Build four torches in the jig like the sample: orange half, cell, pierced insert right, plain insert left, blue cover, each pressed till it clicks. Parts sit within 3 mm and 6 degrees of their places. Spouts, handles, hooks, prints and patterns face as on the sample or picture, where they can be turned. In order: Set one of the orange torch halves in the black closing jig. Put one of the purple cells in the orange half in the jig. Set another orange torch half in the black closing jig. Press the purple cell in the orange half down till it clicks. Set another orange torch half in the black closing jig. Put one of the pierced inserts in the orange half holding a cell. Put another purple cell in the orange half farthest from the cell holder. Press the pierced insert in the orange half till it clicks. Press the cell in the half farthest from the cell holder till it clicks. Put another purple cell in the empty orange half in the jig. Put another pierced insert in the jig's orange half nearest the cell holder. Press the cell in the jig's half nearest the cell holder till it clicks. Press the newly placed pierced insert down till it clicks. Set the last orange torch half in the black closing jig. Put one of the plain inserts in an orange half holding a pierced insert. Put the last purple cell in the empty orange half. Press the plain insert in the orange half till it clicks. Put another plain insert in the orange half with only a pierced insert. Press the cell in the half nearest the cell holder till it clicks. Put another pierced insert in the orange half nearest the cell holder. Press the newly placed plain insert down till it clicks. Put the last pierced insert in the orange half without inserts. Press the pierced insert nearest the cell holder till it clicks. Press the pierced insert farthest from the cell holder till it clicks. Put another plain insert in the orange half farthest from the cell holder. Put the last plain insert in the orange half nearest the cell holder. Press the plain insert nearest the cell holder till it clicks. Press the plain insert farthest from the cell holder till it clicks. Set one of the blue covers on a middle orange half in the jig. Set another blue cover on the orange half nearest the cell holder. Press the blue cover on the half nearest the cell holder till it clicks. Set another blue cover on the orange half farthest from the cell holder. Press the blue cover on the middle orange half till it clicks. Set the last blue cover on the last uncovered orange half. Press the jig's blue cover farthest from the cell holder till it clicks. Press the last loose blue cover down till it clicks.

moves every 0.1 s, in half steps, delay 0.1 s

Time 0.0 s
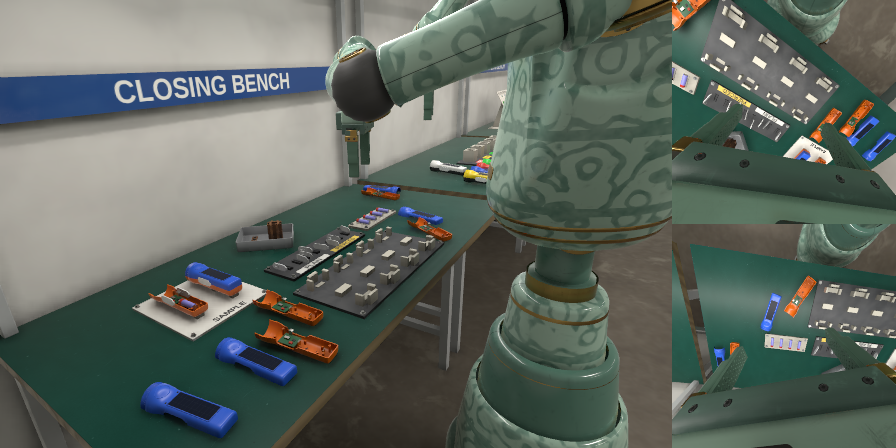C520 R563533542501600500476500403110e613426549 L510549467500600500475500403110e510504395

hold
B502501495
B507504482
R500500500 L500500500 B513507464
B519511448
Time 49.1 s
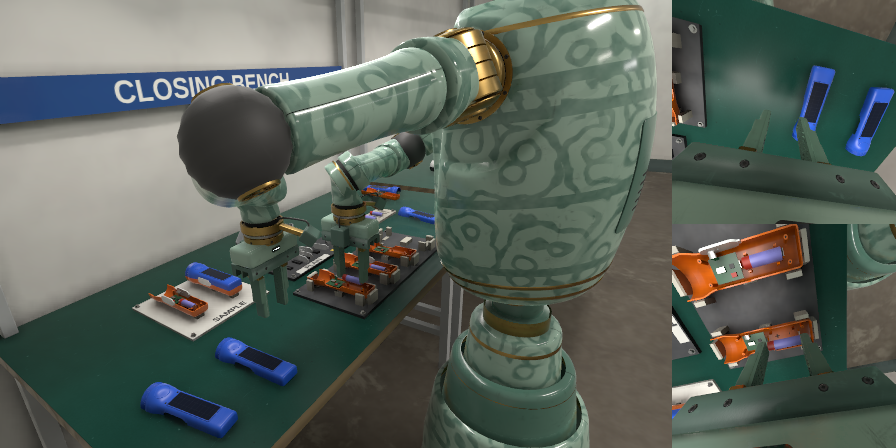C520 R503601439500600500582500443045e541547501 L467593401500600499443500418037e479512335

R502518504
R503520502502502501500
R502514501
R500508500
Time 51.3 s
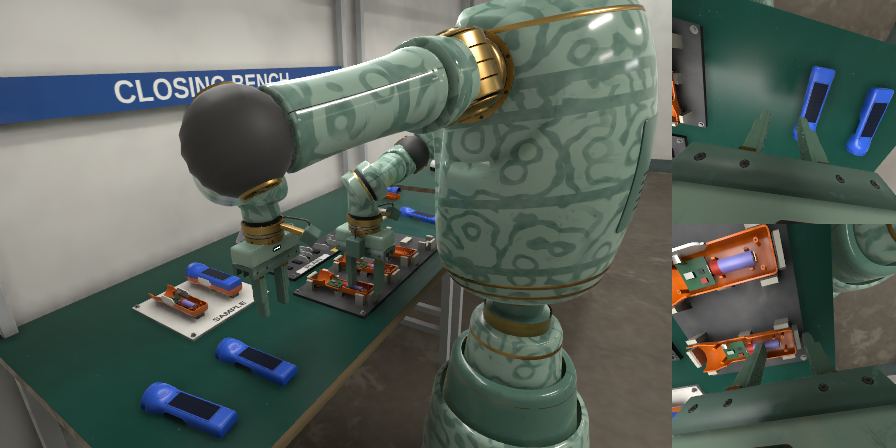C520 R509605435496600501582504444051e543549499 L467593402500600499443499418037e479512335

R503498502e504506501
R503490502 L500498500
R503488500
hold
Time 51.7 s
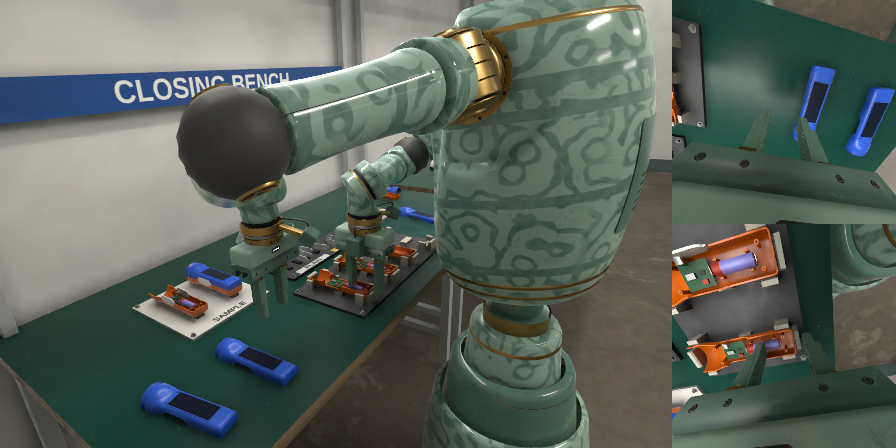C520 R510604435498600500583502444050e543550500 L467593401500600499443500418037e479512335

hold
hold
R500490500
R500480500
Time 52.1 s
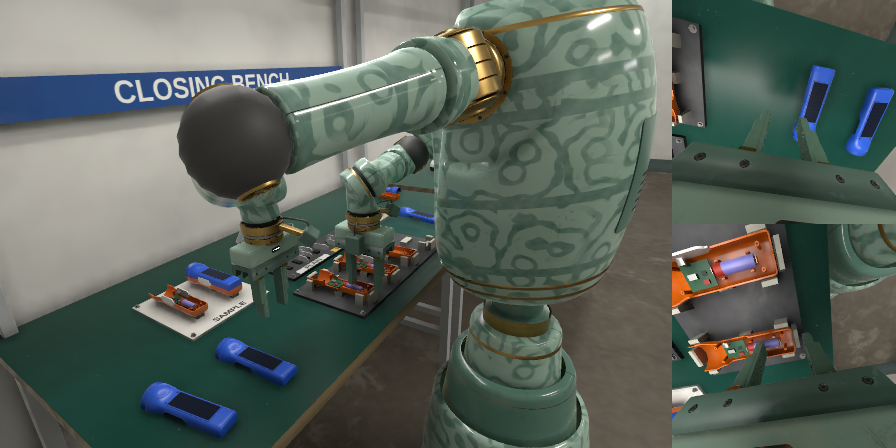C520 R510604435499600500583501443050e543549500 L467593401500600499443500418037e479512335

R500468500
R500464500
R503468500
R503476500
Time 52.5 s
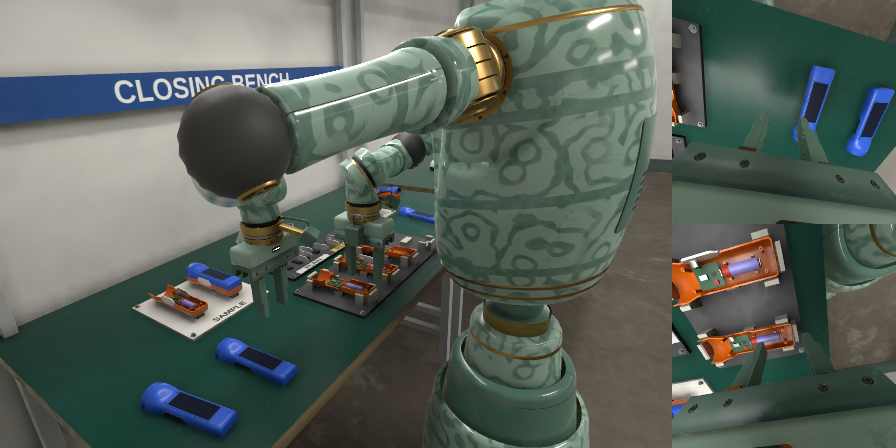C520 R509597435499600500583501444050e540545501 L467593401500600499443500418037e479512335

R500484500
R500490500
hold
hold
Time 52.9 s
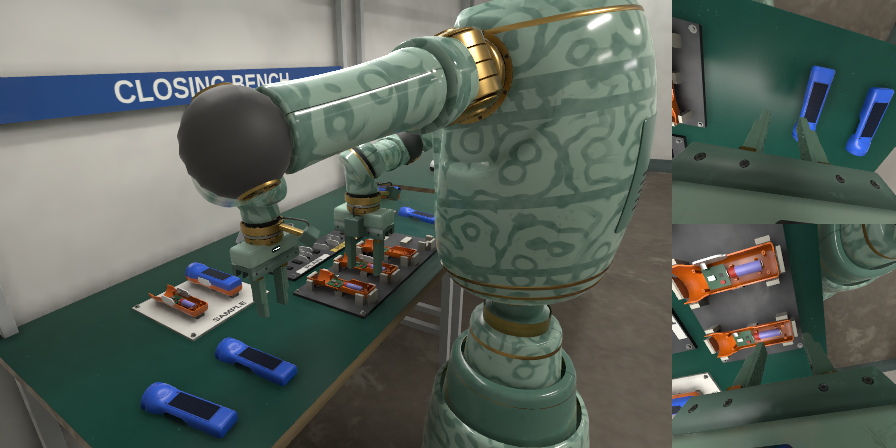C520 R510594435499600500582501443050e539544501 L467594401500600499443500418037e479512335

R500498500
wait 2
B499495504
B497485512
B496473521
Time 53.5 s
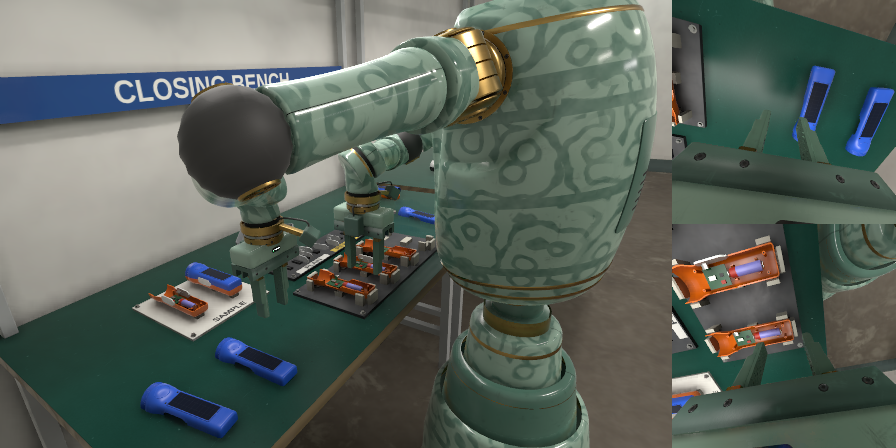C520 R510594435499600500583501444050e540544502 L468594401500600500444500417037e482512335

B494463529
B493455536
B493449541
B492444545
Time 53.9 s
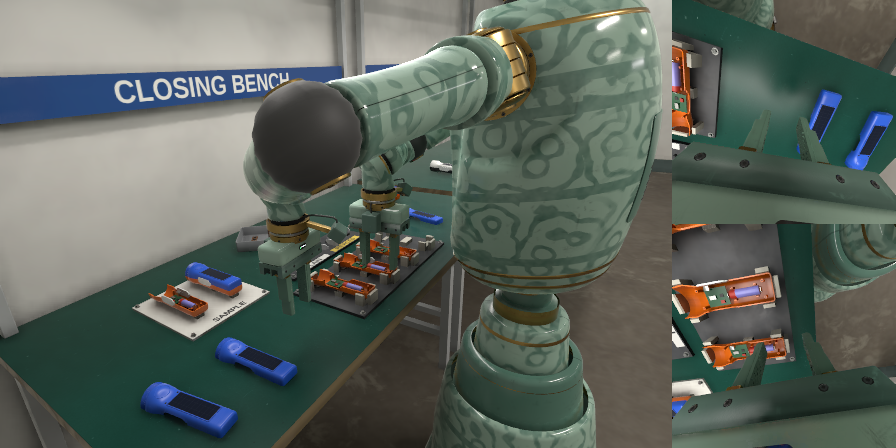C520 R521594440499600500588501452050e545544511 L482594403500600500451500413037e504512339

R502500501 B492440547
B492439548
B492441546
B492446543
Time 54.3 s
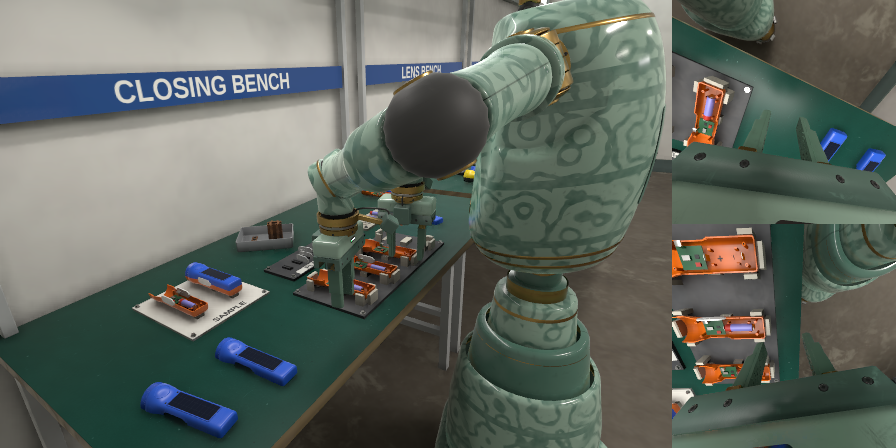C520 R536594451499600500593501464050e551544523 L502593408500600499463500407037e533512348

B493452539
B494459533
B495468525
B496479517
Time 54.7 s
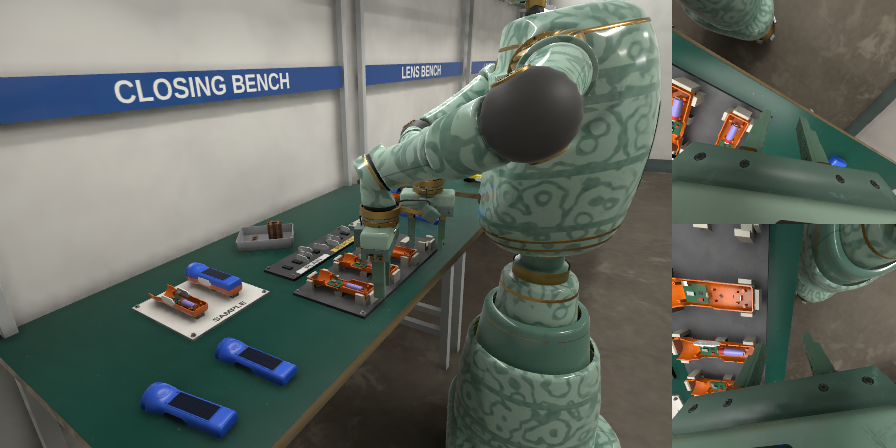C520 R547594460499600499597501474050e553544533 L518593414500600499473499404037e553512356

B498490508
hold
hold
hold
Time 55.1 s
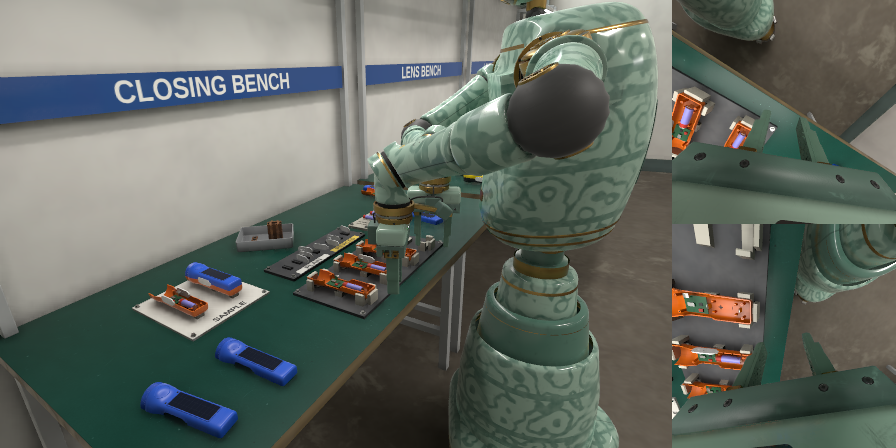C520 R549594461499600500597501476050e554544534 L521594415500600499476500403037e555512357

hold
R499492512500502500510 L494492511500502500481
R495486526500504500500 L484486523500504500500
R488488551500508500500 L473488545500508500500
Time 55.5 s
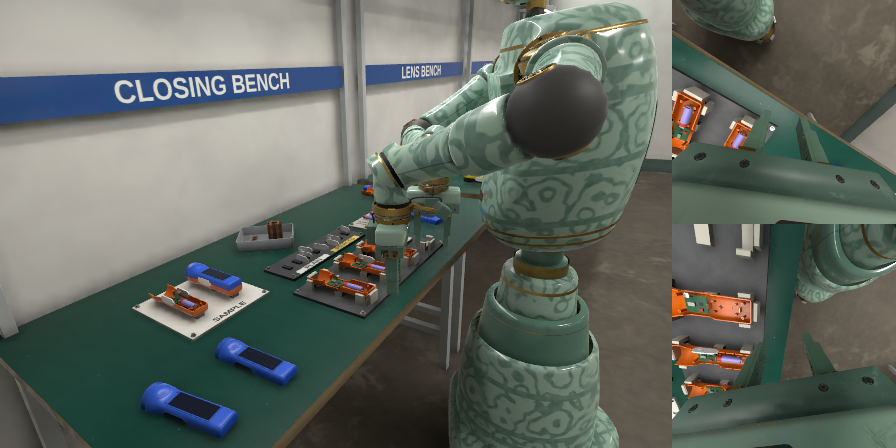C520 R549593463499600500597501475060e553543536 L520593416500600500475500403021e553513359

R484496572500510500500 L465496561500510500500
R481504589500510500500 L456502572500510500500
R479506595501510498500e510506591 L451506576500510500500
R478508600501512498500e518508593 L451508579500510500500
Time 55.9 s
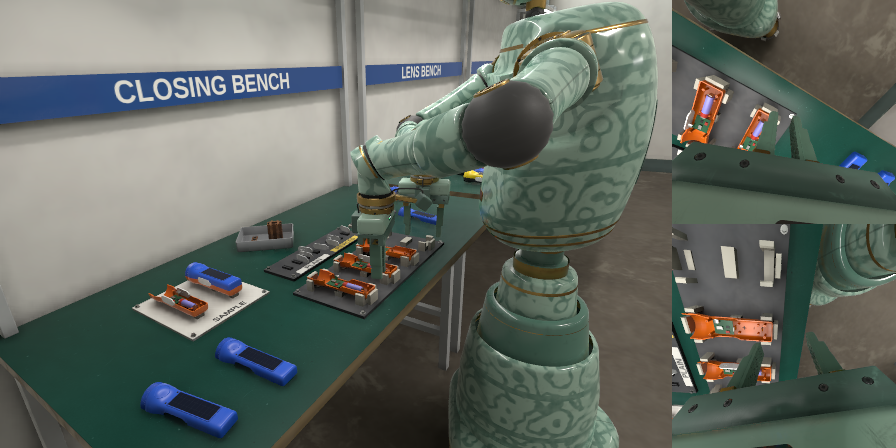C520 R545593478499600499595501469060e553543553 L512592429500600500468500405018e540518369

R479510601501512498500 L451508579499510502500
R479510601500510500500 L451508579500510503500
R478510600500510500500 L451508579502512501500
R478510600500512500500 L452510577502512501500
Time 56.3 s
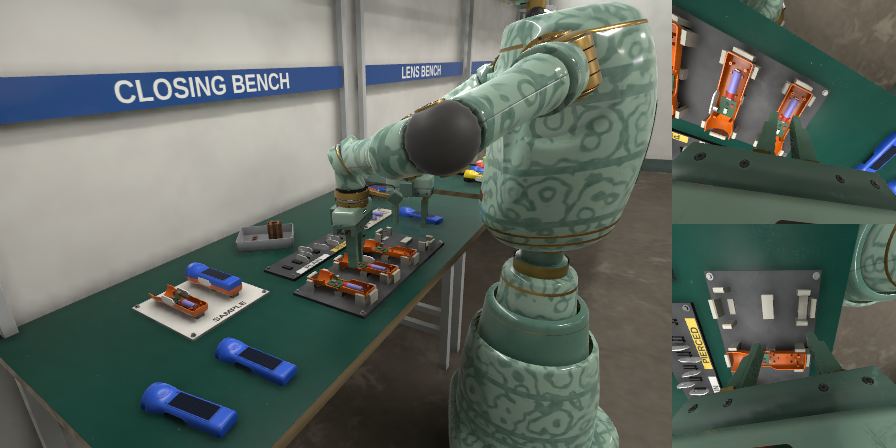C520 R541595499499600499592501462060e559543572 L502594446500600499461499408018e528522383

R478508600501512498500e541500578 L452508577502510501500
R478508600501510498500 L451508579502510501500
R478510600502510501500 L451508579500510500500
R478510600502510501500 L450508577499510502500
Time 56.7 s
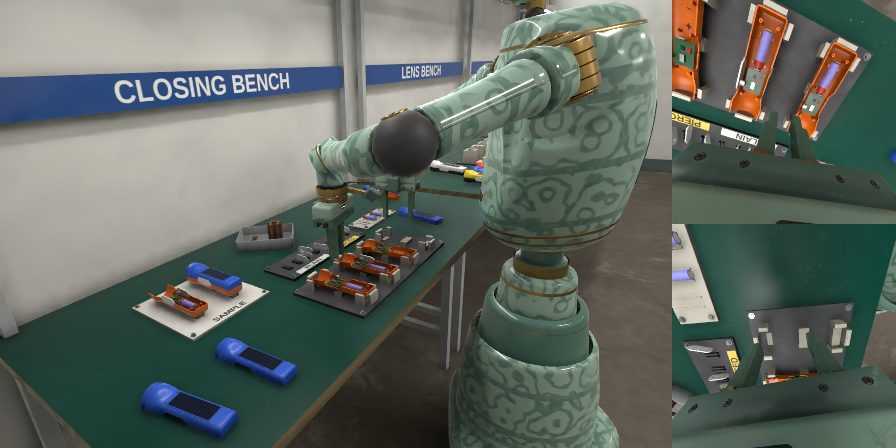C520 R536597520500600499589500454060e568542588 L492596462501600500454500411018e520526401

R481510599500512500500 L450508577500510503500
R479508598500512500500 L450508577500510503500
R478508600500510500500 L452510577502510501500
R478508600501510498500 L454512571502510501500
